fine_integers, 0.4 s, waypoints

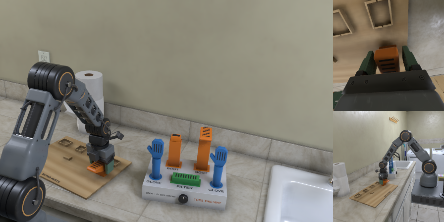R 493 6 44, 9 -1 -100, -16 -99 0, 63. Base. Camera -450 -578 809, 85 30 -42, 36 -93 6
49272,593,4366,31215,-2514,1376,6296,0,0,0

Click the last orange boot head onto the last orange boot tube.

49256,651,4371,31216,-2519,1376,3141,5,0,2
